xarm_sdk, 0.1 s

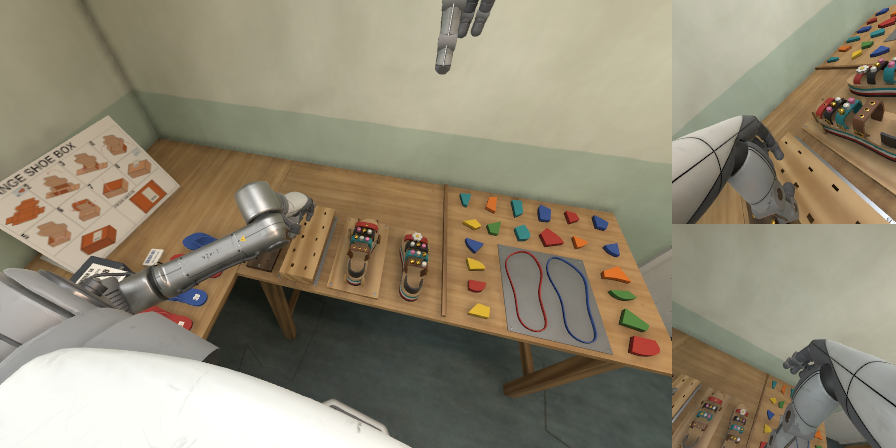R 546 70 622, 0 0 -100, 100 0 0, 104, tips 9 -10 133, 25 112 135, 7 113 135, -11 113 131. L 539 321 120, 3 -1 -100, -100 8 -4, 21, tips 15 -25 122, 17 -77 124, 6 -47 81, -11 -44 71. Base. Head 24 52. Camera 124 33 763, 56 25 -79, 41 -91 0
right.set_servo_cartesian([545.7, 69.9, 622.5, -179.9, 0.1, 90.0])
right.set_gripper_position(850)
right.move_thumb(8.8, -10.0, 133.1)
right.move_index(24.9, 112.2, 134.9)
right.move_middle(6.5, 112.7, 135.3)
right.move_ring(-11.4, 113.1, 131.3)
left.set_servo_cartesian([539.0, 320.8, 119.7, -178.0, -0.4, -94.5])
left.set_gripper_position(175)
left.move_thumb(15.4, -24.7, 122.4)
left.move_index(17.1, -77.2, 123.7)
left.move_middle(6.5, -47.3, 80.6)
left.move_ring(-10.7, -43.6, 71.4)
base.move(0.0, 0.0, 0.0)
head.move(24.2, 51.7)

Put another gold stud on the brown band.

right.set_servo_cartesian([545.5, 69.8, 622.6, -179.8, 0.1, 90.0])
left.set_servo_cartesian([540.7, 364.9, 119.4, -177.2, 0.0, -98.0])
left.set_gripper_position(147)
left.move_thumb(16.0, -26.0, 122.4)
left.move_index(17.0, -73.2, 123.7)
left.move_middle(6.2, -47.0, 80.7)
left.move_ring(-10.7, -43.6, 71.5)
